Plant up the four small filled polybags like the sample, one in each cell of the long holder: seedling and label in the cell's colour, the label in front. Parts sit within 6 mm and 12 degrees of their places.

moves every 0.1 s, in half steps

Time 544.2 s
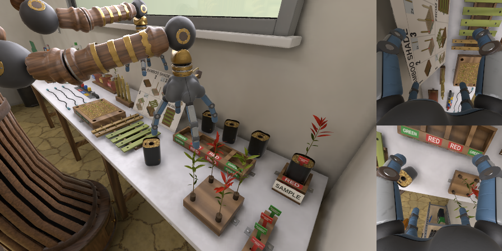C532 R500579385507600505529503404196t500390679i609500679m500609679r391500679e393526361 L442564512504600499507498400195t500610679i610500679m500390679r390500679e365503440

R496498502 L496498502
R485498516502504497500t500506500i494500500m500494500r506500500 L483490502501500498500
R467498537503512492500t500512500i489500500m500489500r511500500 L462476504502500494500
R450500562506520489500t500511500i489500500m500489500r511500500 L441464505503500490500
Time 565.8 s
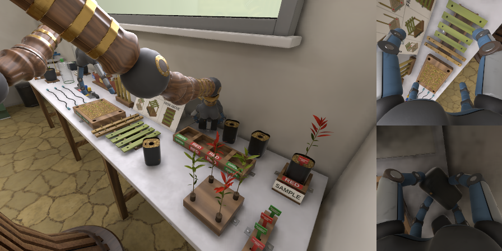C532 R531625470507588547600497491092t500441678i544500679m499552678r462500678e475527353 L404568461524595522550508414195t500610679i610500679m500390679r390500679e382534347

R494478488t500509498i481499493m501487496r515500494
R495468484t500510498m500486496r516500494
R495460481e506512469
R493456480500502500500e506510469
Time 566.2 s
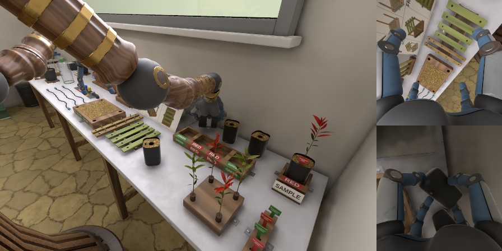C532 R531618466507588547599497490090t500442678i542500678m500551678r463500678e475531346 L404567461524595522550508414195t500610679i610500679m500390679r390500679e382534347

R493458477499506502500e502510474
R489454472495514504500e497514475
R484450465492522507500
R477450455491530508500
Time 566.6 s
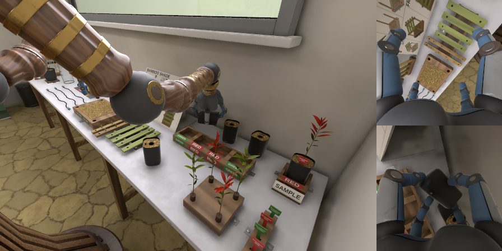C532 R529608459510590542597500478089t500442678i542500678m500550678r464500677e473535338 L404568461524595522550508414195t500610679i610500679m500390679r390500679e382534347

R473450447491534508500m499488497r514500494
R469454441491534506500
R469460439491534506500
R466466439491534506500
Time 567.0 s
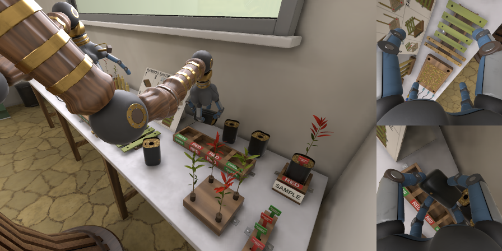C532 R523599446515593533588502453088t500442678i541500678m499549678r464500677e466542330 L404567461524595522550508414195t500610679i610500679m500390679r390500679e382534347

R467468437492536504500e469522479 L497500500
R464472435492536504500
R462474434490536503500
R461478435492534501500t499508498i486499495m499489496
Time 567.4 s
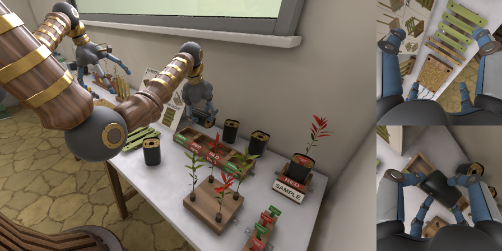C532 R516593431521595523573501431087t500443678i541500678m499549678r464500677e456548324 L404568461524595522550508414195t500610679i610500679m500390679r390500679e382534347

R462480434493534500500
R461484433493536500500
R459486431493536500500
R458492433494536498500
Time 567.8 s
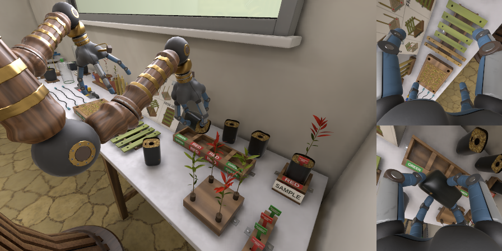C532 R508590416526596514552498415087t500443678i540499678m499549677r464500677e443554320 L404568461524595522550508414195t500610679i610500679m500390679r390500679e382534347

R457496434494536498500
R457500434495536496500
R455504433496536495500t499508498i487499496r514501494
R454510435496536495500
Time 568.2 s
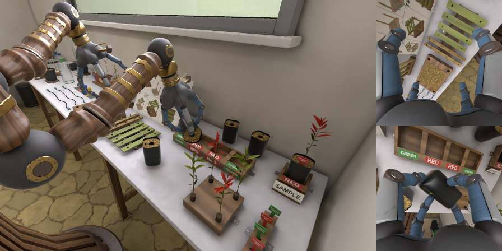C532 R500590401531595505527496404087t500443678i540499678m499549677r464500677e426557316 L404568461524595522550508414195t500610679i610500679m500390679r390500679e382534347

R453514436496536495500
R453522439496536492500
R452528441496536492500e412500486
R454534445497534490500e411496488
